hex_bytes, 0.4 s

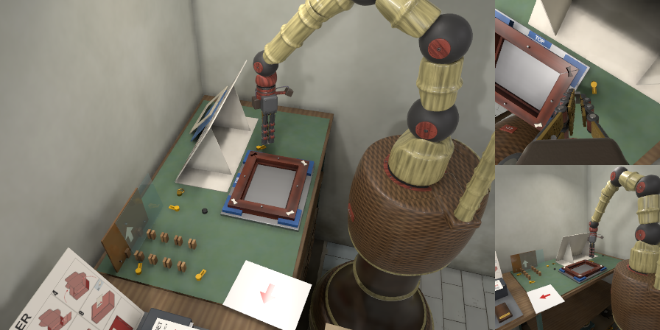R 42 944 1126, 1 99 -14, -30 13 95, 10. Base. Camera 1035, -2 69 72, 100 3 0

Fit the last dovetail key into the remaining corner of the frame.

A4675387486282B5DAFFA800800800
